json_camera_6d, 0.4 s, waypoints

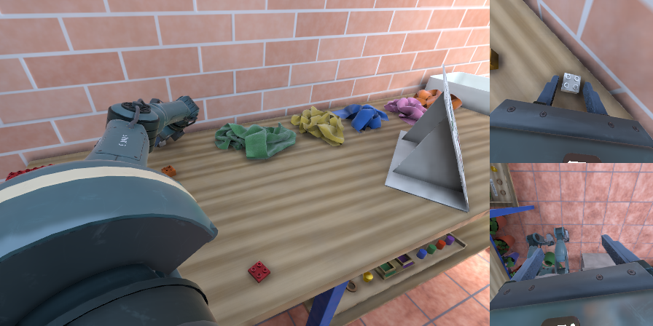R 420 226 -32, 0 82 57, 59 46 -67, 110. L -306 -84 870, -62 39 68, 48 -50 72, 48. Base. Head 54 34. Camera 446, 0 -82 -57
{"right": {"position": [0.420, 0.226, -0.032], "rotation": [0.808, -0.333, 0.486, 0.589, 0.458, -0.666], "gripper": 0.110}, "left": {"position": [-0.306, -0.084, 0.870], "rotation": [-0.620, -0.776, -0.118, 0.482, -0.495, 0.722], "gripper": 0.048}, "base": [0.000, 0.000, 0.000], "head": [0.940, 0.601]}

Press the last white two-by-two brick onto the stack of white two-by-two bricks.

{"right": {"position": [0.420, 0.226, -0.032], "rotation": [0.808, -0.333, 0.486, 0.589, 0.458, -0.666], "gripper": 0.110}, "left": {"position": [-0.307, -0.084, 0.869], "rotation": [-0.617, -0.779, -0.114, 0.489, -0.493, 0.720], "gripper": 0.009}, "base": [0.000, 0.000, 0.000], "head": [0.939, 0.601]}
